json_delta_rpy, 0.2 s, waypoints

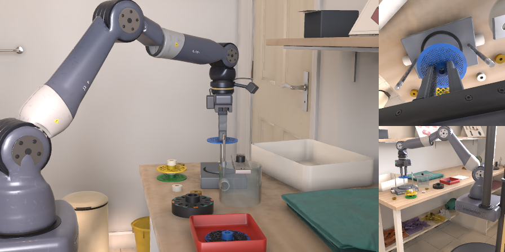R 588 242 131, 0 0 -100, -25 -97 0, 20. Camera 162 -1097 391, 24 96 -16, 97 -24 0

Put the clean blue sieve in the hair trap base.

{"arm": {"position": {"x": 0.4, "y": 0.2, "z": -5.2}, "grip": 0.10}}
